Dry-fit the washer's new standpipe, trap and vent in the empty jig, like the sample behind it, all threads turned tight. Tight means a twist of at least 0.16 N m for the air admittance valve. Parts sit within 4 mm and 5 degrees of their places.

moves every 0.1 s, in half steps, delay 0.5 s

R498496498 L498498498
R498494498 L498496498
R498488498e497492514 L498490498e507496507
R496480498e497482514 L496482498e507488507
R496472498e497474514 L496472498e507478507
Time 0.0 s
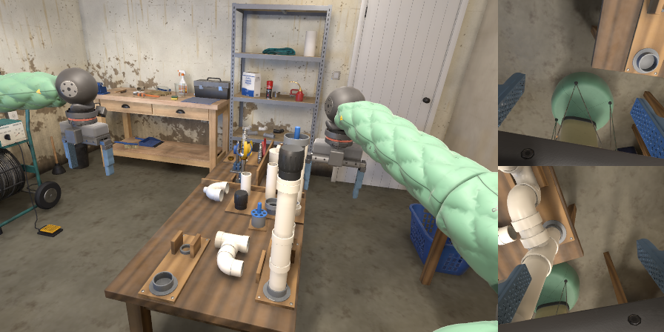C522 R557581416500600500595500470110e575551293 L399579431500600500595500470110e276544411

R496464498e497468514 L496466498e507472507
R498456498e497462514 L498458498e509464507
R498450498e497456514 L498452498e509460507
R498444498e495452514 L498446498e509456505
R498440498e496452516 L498442498e509456505
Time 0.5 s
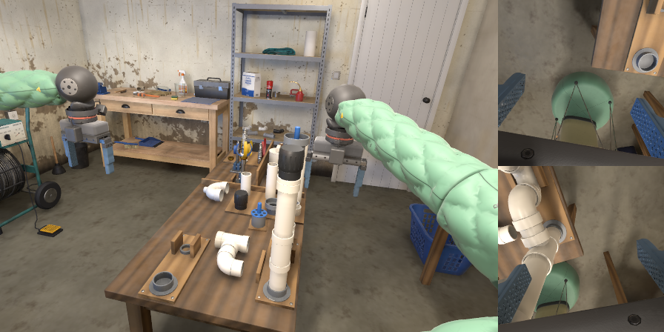C522 R557578417500600500595500470110e575548293 L399577431500600500595500470110e276541411

R496444498e495452514 L498446498e509458507
R496452498e497456514 L498452498e509460507
R498452498e497456514 L498454498e509460507
R498452498e497456514 L498452498e507460507
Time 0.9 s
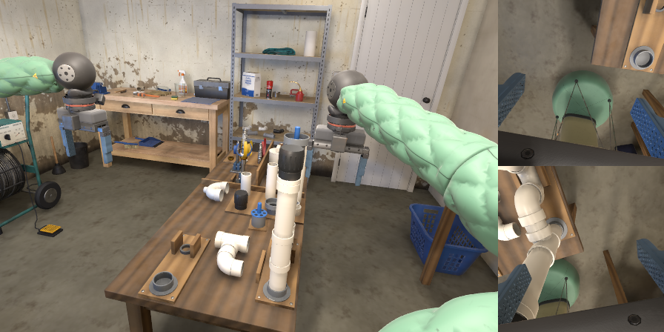C522 R557570416500600500595500470110e575539293 L399568431500600500595500470110e276532411

R498454498e497456514 L496454498e507460507
R496450498e497454514 L496450498e507458505
R496452498e497456514 L496454498e509460507
R496450498e495456514 L498454498e509460507
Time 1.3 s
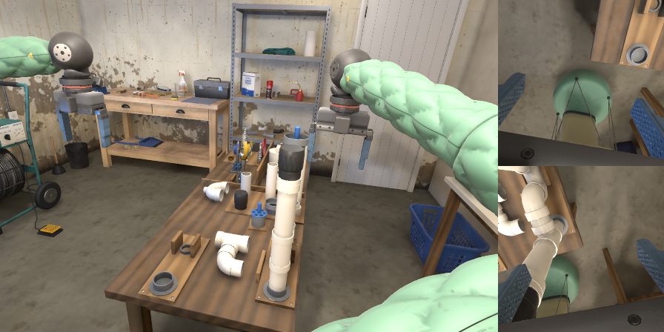C522 R557559417500600500595500470110e574529293 L399557431500600500595500470110e276522411

R498454498e496458516 L498456498e509462507
R498458498e497460514 L498458498e509464507
R498460498e497460514 L498460498e507464507
R496456498e497458516 L498456498e509464507
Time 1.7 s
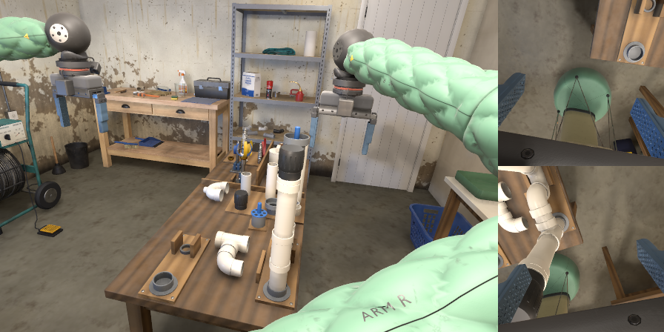C522 R557550416500600500595500470110e574520293 L399548431500600500595500470110e276513411

R496452498e497456516 L496454498e509462507
R496454496e497456516 L496456498e507462507
R498454496e497458516 L496456496e509462507
R498452498e496456516 L498454498e509460507
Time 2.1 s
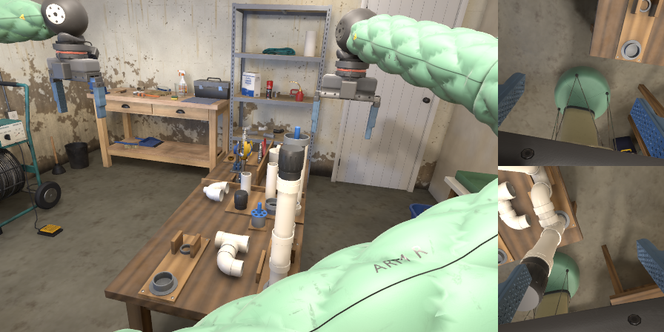C522 R557541417500600500595500470110e574511293 L399540431500600500595500470110e276504411

R496454498e496458516 L498454498e509462507
R496456498e496458516 L498458498e509464507
R496454498e496458516 L496456498e509464507
R498458498e497460516 L496460498e509466507
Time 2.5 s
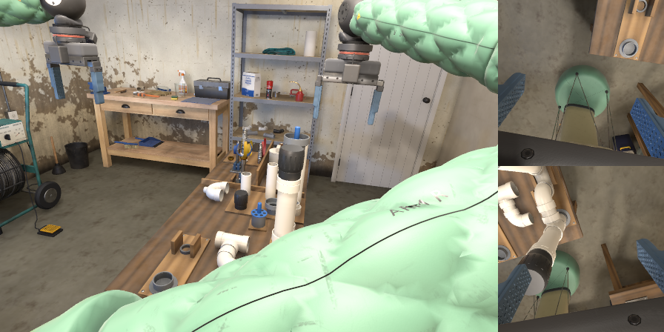C522 R557532416500600500595500470110e574502293 L399531431500600500595500470110e276495411

R496458498e497460516 L496458498e509464509
R496454498e497458516 L498456498e509460509
R496450498e496454518 L498452498e509458507
R498452496e496456516 L496454496e509460507
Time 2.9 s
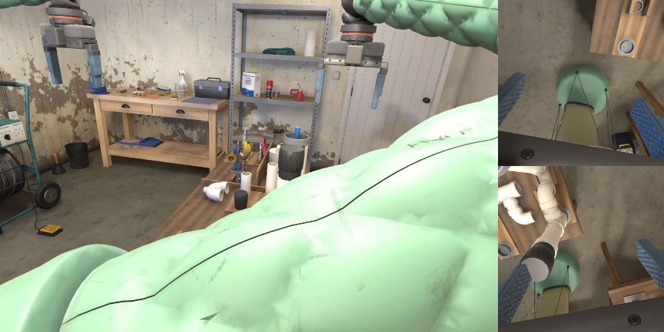C522 R557523416500600500595500470110e574493293 L399522431500600500595500470110e276487411

R498452496e496456516 L496454496e509462507
R496454498e496458518 L496454498e509462509
R496456498e496458518 L498456498e509462509
R496462498e497460516 L498462498e509464509
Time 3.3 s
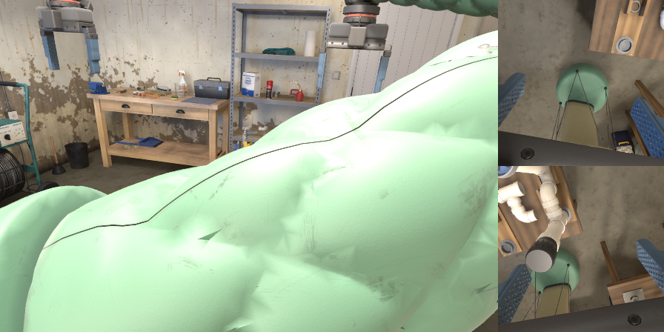C522 R557515417500600500595500470110e574485293 L399513431500600500595500470110e276477411

R498468498e497464516 L498470498e509468509
R498478498e497474516 L496480498e507480509
R496484498 L496486498
hold
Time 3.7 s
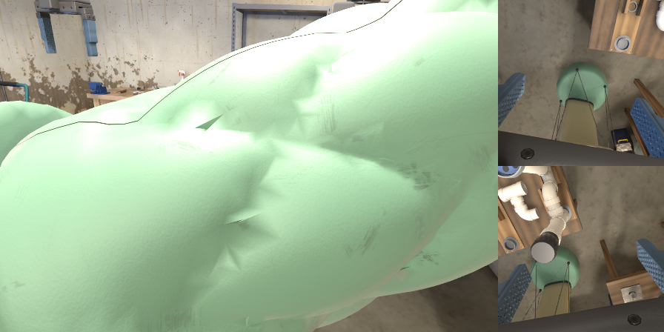C522 R557506416500600500595500470110e574476293 L399504431500600500595500470110e276469411

L496496498
hold
hold
hold
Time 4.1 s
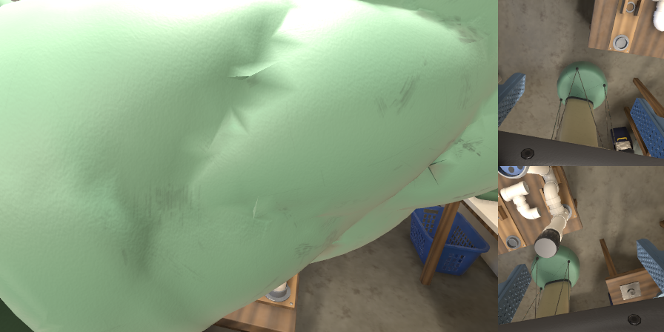C522 R557501417500600500595500470110e575470293 L399499431500600500595500470110e275463411

B500502499
B501505496
R496496498 B502509492
B503513489
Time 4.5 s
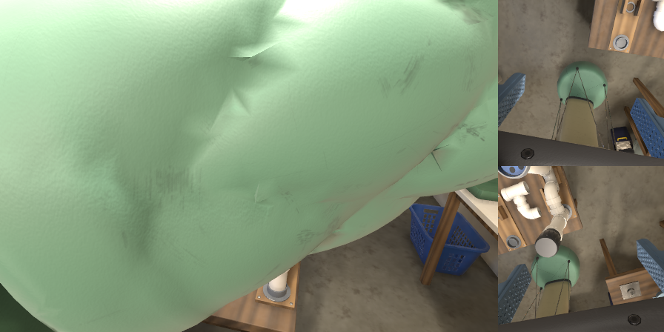C522 R557500417500600500595500470110e575470293 L399499431500600500595500470110e275463411

B503518485
B504522482
B505527478
B506530476
B506533472
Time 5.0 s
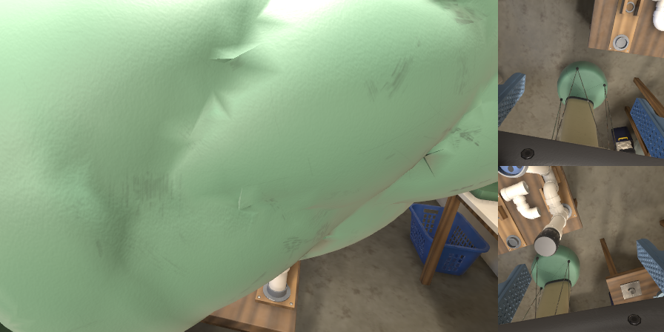C522 R557500415500600500595500468110e572470291 L399499432500600500595500468110e275464415

B507537469
B508541467
R496496498 B509544464
B510546461
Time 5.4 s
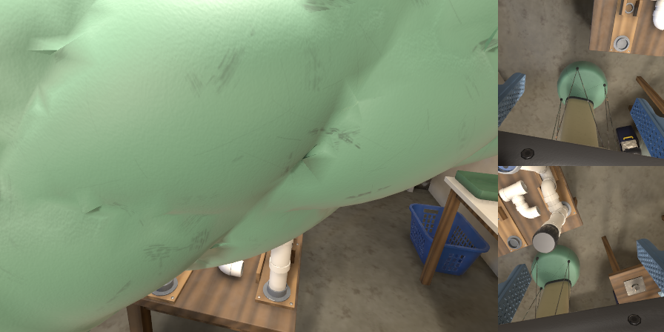C522 R556500410500600500593500463110e563470285 L399499436500600500593500463110e274464427

B510551458
B511554456
B512557453
B513558452
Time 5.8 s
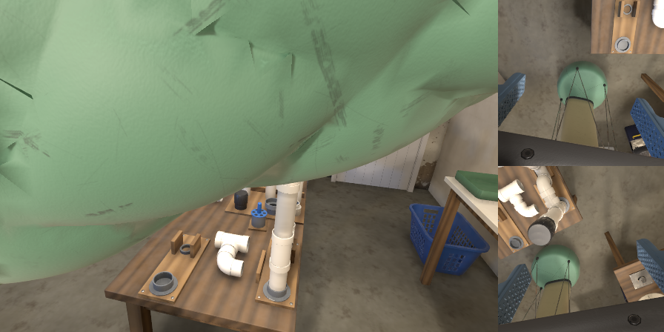C522 R554500402500600500589500455110e549470277 L401499442500600500589500455110e275464445

B513562449
B514563447
B514564446
B514566446
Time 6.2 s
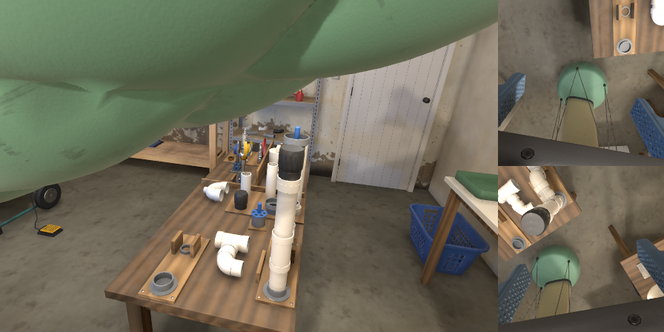C522 R550500392500600500583500444110e530470268 L403499451500600500583500444110e279464470

B515568445
B515568443
B516570441
B516571441
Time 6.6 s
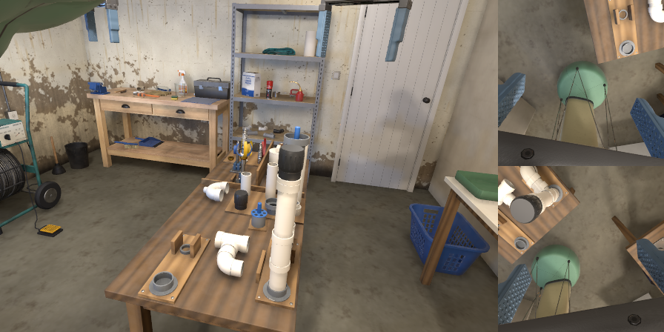C522 R544500381500600500574500432110e505470261 L407499461500600500574500432110e288463498

B516571442
B516572440
B516572440
B516570442
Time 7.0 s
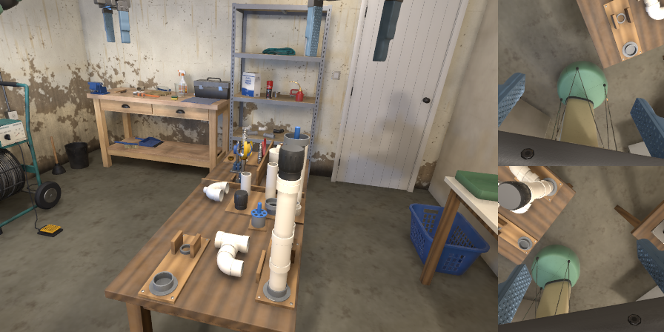C522 R535500369500600500562500421110e477470257 L413499470500600500562500421110e302463527

B515569443
B515569443
B515568444
B516568443
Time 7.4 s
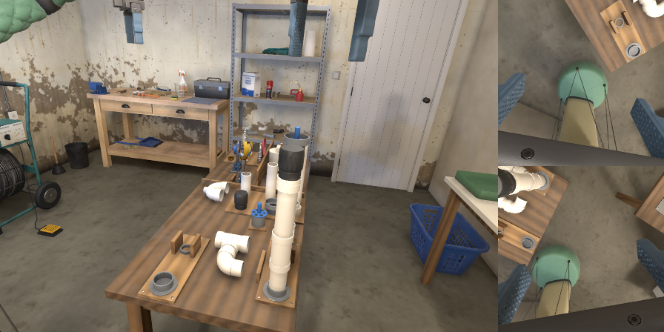C522 R524500359500600500547500412110e447470259 L421499480500600500547500412110e321463555

B514564446
B513563448
B513561450
B513560451
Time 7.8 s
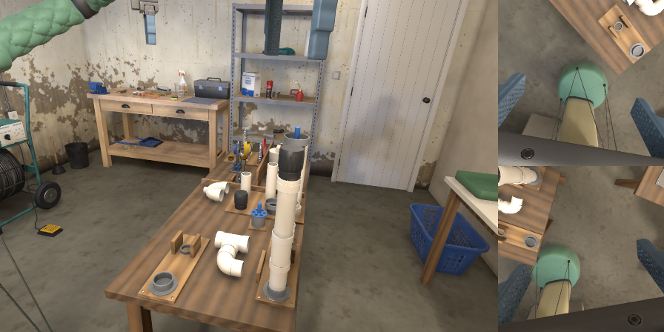C522 R512500351500600500532500405110e419470265 L430499487500600500532500405110e345463578

B512556453
B512553455
B511551457
B510549460
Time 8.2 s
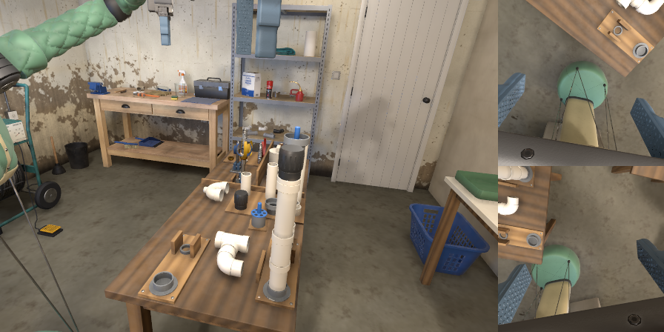C522 R499500346500600500517500401110e395470274 L440499493500600500517500401110e369463595

B509545463
B509542466
B508539468
B507535471
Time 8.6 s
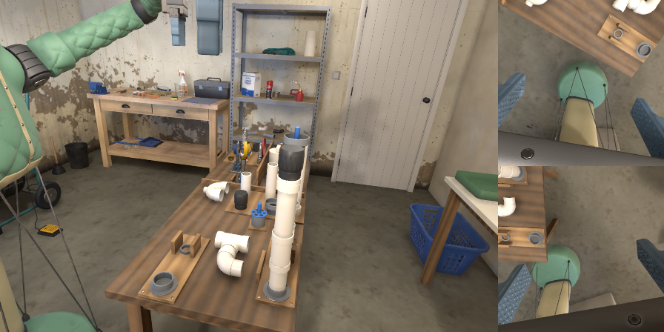C522 R488500342500600500503500400110e375470285 L449499496500600500503500400110e392463606

B506530475
B505527477
B504524480
B503519485
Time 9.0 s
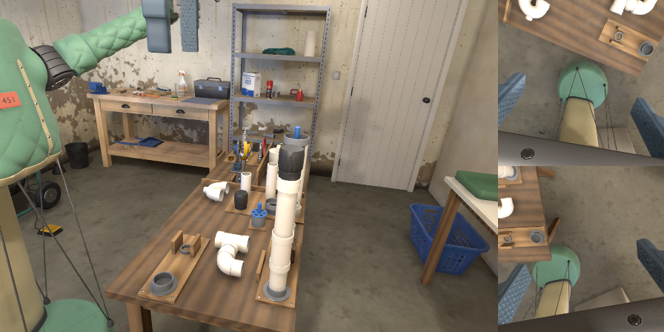C522 R479500341500600500493500400110e361470296 L456499498500600500493500400110e410463614

B503514488
B502510491
B501506495
hold
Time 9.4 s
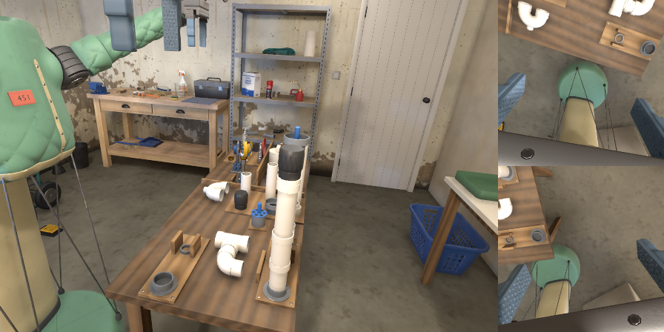C522 R473500340500600500485500401110e352470303 L462499498500600500486500401110e423463617

hold
hold
hold
L496500502498498500500
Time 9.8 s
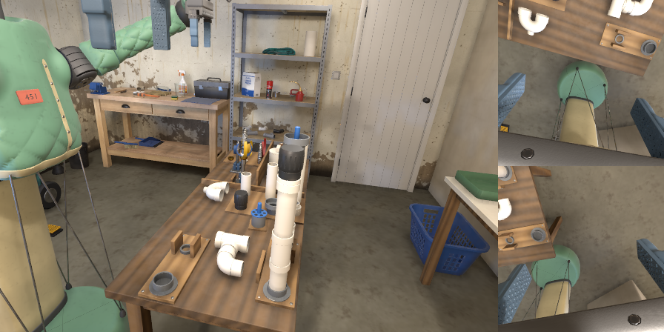C522 R470500340500600500482500402110e349470307 L464499499500600500482500402110e428463618

L496502498494494503500
L491504493490492505500
L489506487487488507500
L486506481485484511500e510512497
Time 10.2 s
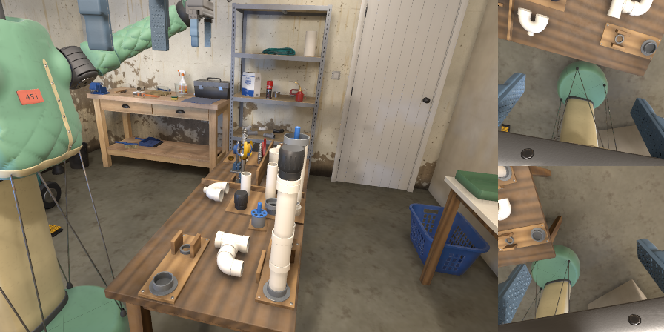C522 R469500340500600500482500402110e349470307 L464499498500600500482500402110e428463618

L484506475481480514500e508512499
L483506471479476516500e508516501
L481506468476472518500e509522505
L479502464474468524500e511524505
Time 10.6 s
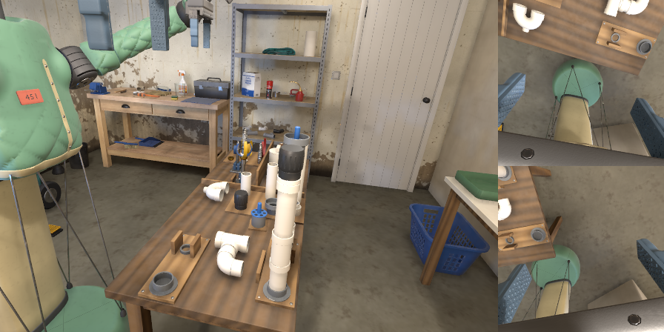C522 R470500340500600500482500402110e349470307 L463500497498600496487495401110e428465619

L478496462471464529500e509526507
L480494460471460533500e509528509
L482488457471456537500e509530509
L484480453470452543500e509530509
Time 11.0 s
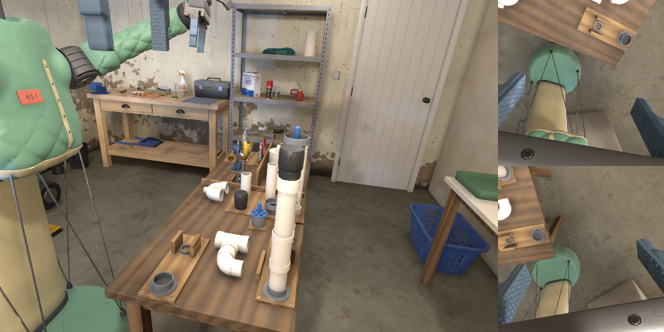C522 R469500340500600500482500402110e349470307 L460502491489598482503482402110e428467621

L488474455468448549500e507534511
L494468456469446555500e505534514
L502462462470444561500e503536516
L513456465470444567500e505538514
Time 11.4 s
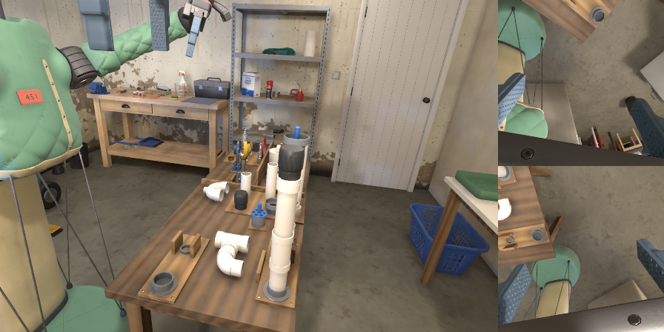C522 R470500340500600500482500402110e349470307 L456501482477588459535467412110e428472624

L523452472469442575500e505542516
L536450479469444579500e503540516
L549450487470444585500e501538516
L562454498470442591500e500542518
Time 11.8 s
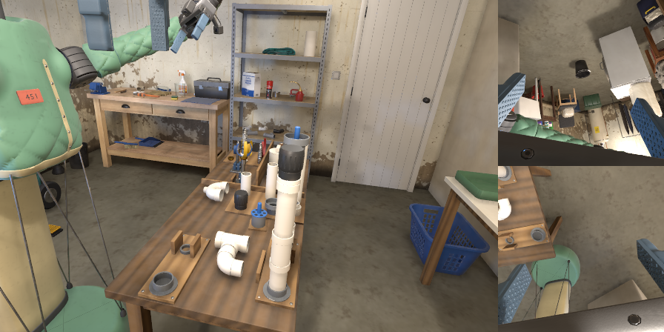C522 R470500340500600500482500402110e349470307 L454496472470567432575472439110e428477628

L573460509469444595500
L584470520467446597500
L595482531467448599500
L603494545465448602500
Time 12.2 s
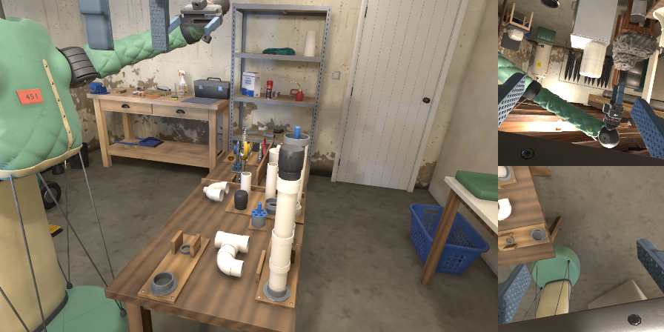C522 R470500340500600500482500402110e349471307 L461487466475534409597513478110e426484633

L603510555463448600500
L602526565461448596500
L603542575461448594500e497544514
L596556581460448590500e495538514
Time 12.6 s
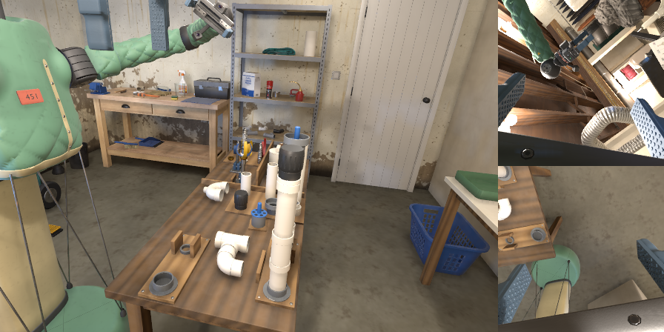C522 R469500340500600500482500402110e349470307 L477480468502504400569573504110e424491638

L584568587460448586500e495534513
L575580593459446582500e495530511
L563588597461446578500e493526513
L549596600463444574500e495528511
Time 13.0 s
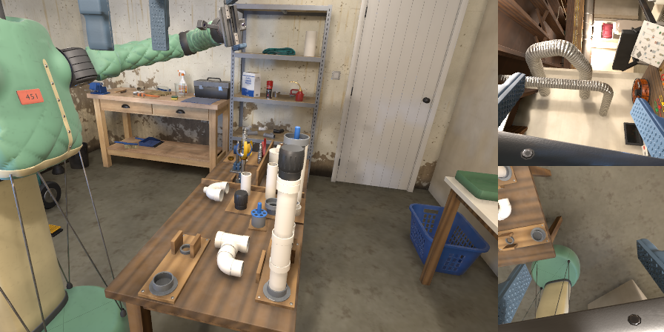C522 R469500340500600500482500402110e349470307 L500484479540493409502600493110e421498643

L535602601462442572500e497522506
L519604601466442565500e495524509
L507602598467444559500e495520507
L493602593471444555500e496518504
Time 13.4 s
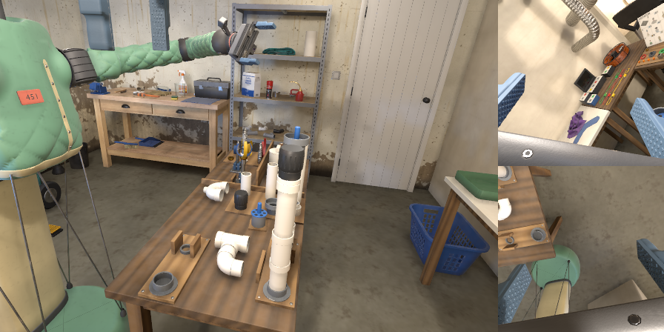C522 R470500340500600500482500402110e349470307 L518499497572505431454578458110e418504647

L482596590475444551500
L472592587478444548500
L465586582482446544500
L459576574486450540500
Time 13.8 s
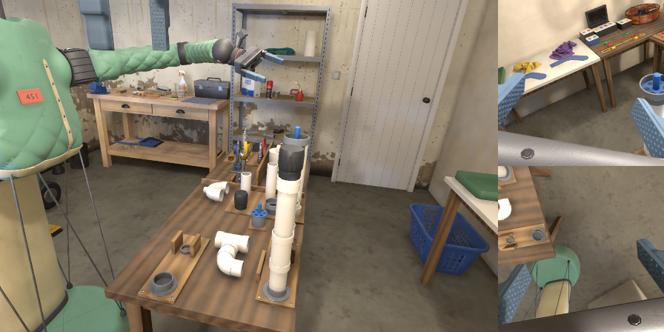C522 R470500340500600500482500402110e349470307 L524521518586531459450536422110e414509651

L454570569487452535500
L452562565489454531500
L453554557492458527500
L452546551496462524500
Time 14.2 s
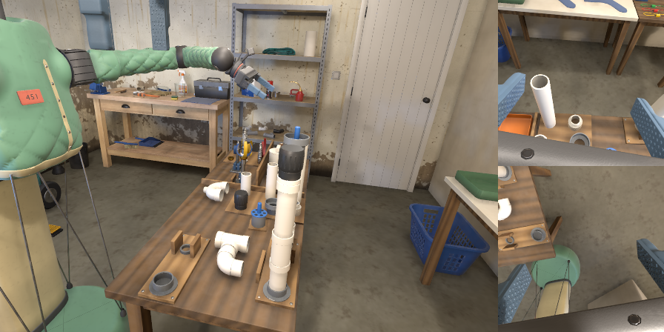C522 R470500340500600500482500402110e349471307 L521541536581557485478506403110e411513654

L456536544498466522500
L459530538498470518500
L463524532499474514500
L468518525501480512500
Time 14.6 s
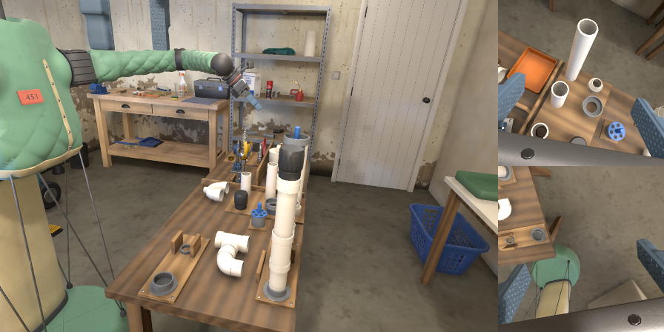C522 R470500340500600500482500402110e349471307 L512556550567574505512495401110e408516656

L476512520501484510500
L481508516501488508500
L487504509500492504500
hold
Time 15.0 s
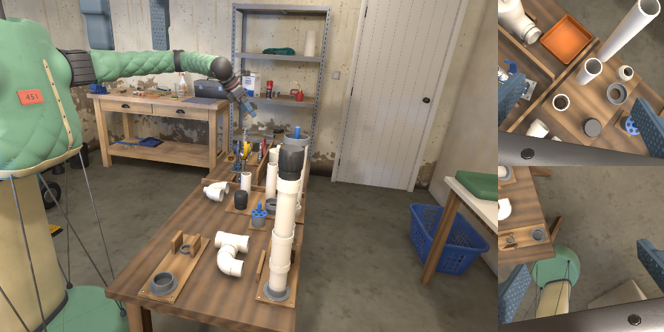C522 R470500340500600500482500402110e349471307 L503564559553583517536497407110e406517657

L496498500
hold
hold
hold
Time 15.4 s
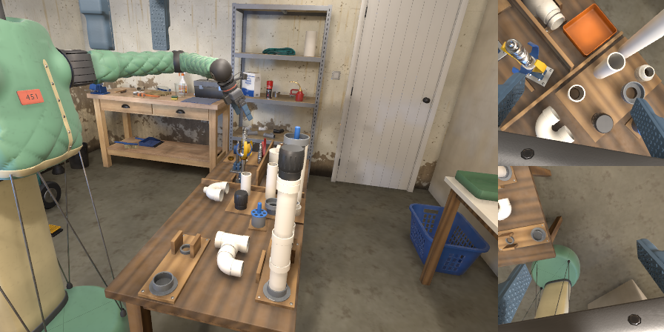C522 R470500340500600500482500402110e349471307 L499567563545586523545500411110e406518658

hold
hold
L496494502
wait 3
L498526496500500500466
L495556490e521510486
L493586487e526518481
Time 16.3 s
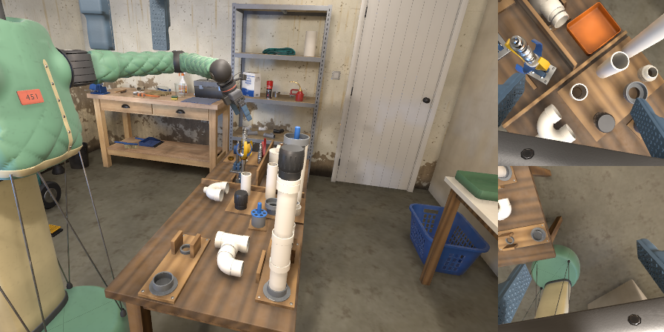C522 R470500340500600500482500402110e349471307 L498567564545586523546500411110e406518658

L492602483e530528479
L490614481e530534479
L490612481
L488612481
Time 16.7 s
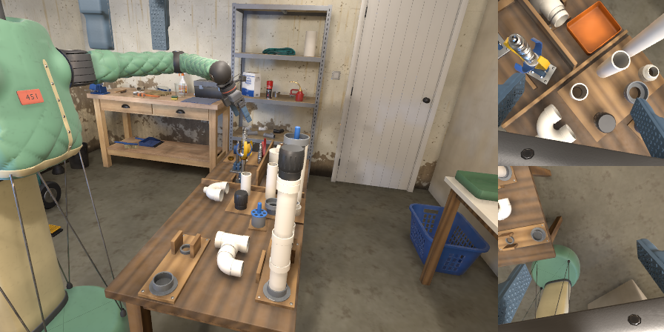C522 R469500340500600500482500402110e349471307 L498573563544587523546500411102e407519657

L490610483
L495614486e535538471
L503608492498500500500
L512588499
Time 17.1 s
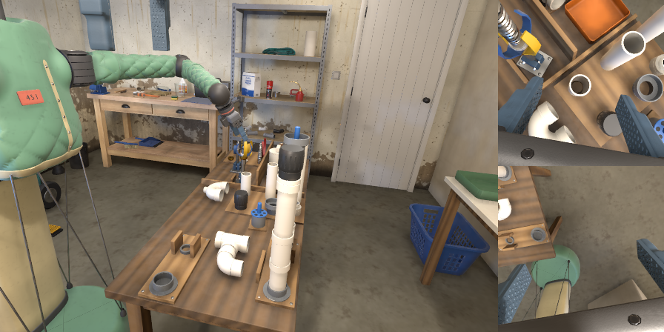C522 R470500340500600500482500402110e349471307 L497596559544586523546500411076e411525654

L514564505
L509532505
hold
hold
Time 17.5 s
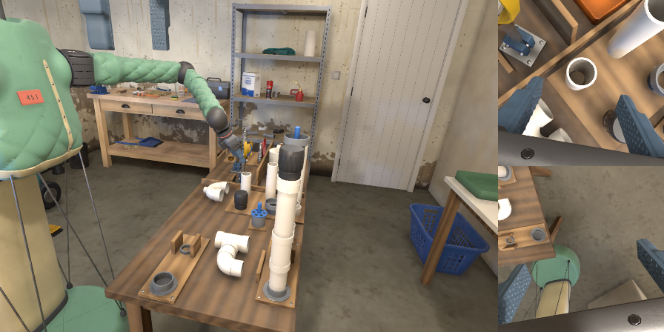C522 R470500340500600500482500402110e349470307 L497619556544587523546500411076e416533650

hold
L509518505
L519544510e522512480
L528562518
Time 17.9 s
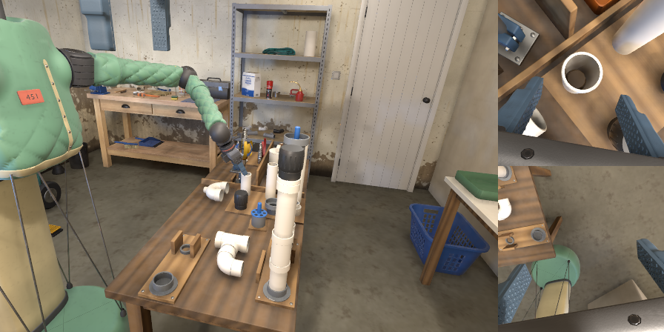C522 R470500340500600500482500402110e349470307 L499629557544587523546500411076e417537649

L530562517
L528556518
L521542514
L511524509
